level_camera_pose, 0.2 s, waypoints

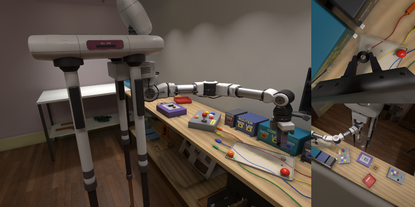R 579 446 717, 13 99 -2, -19 0 -98, 34. Base. Camera 525, -1 31 95, 100 3 0
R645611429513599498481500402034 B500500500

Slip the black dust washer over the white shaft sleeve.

R637599451513599500490501401027
